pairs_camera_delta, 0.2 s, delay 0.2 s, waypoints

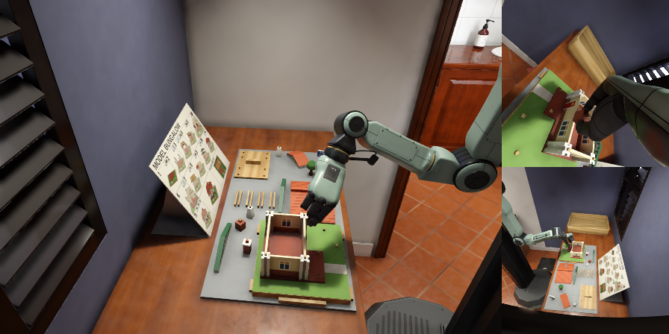R 166 134 944, -32 74 59, -28 53 -80, 9, tips 20 36 148, 21 73 150, 8 54 76, -13 51 68. Base. Camera 809, -1 -82 -57

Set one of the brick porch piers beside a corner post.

position x=+12 y=+77 z=-52 rotation rx=-0.4 ry=-4.9 rz=-3.3 grip=-9 thumb thumb_x=+1 thumb_y=+14 thumb_z=-4 index index_x=+2 index_y=-14 index_z=-5 middle middle_x=+0 middle_y=+0 middle_z=+0 ring ring_x=+0 ring_y=-1 ring_z=+0 | base forward=+1 left=+0 turn_left=+0.0
